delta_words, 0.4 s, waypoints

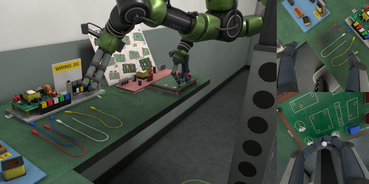R 209 360 1086, 2 100 3, 80 -3 60, 4, tips 0 -11 143, 12 11 146, -12 10 145. L -134 203 628, -48 87 -14, -18 6 98, 126, tips 0 75 145, 12 -74 147, -12 -74 147. Base. Camera 418, 1 37 93, 100 -1 0

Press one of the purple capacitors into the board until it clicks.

R right 1 down 16 near 1 tipaway 1 tipright 2 close 4t500521489i500480491m500482492 L left 1 away 1 tipaway 0 B500500500
